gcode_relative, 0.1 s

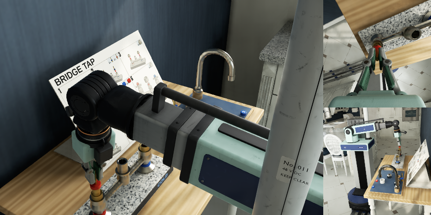R 59 560 170, 6 17 -98, 94 -34 0, 7. Camera -357 144 724, 72 42 -55, 51 -86 0

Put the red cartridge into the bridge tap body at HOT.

G91 G1 X0.0 Y-0.1 Z-2.1 A0.0 B0.0 C0.0 S0.0
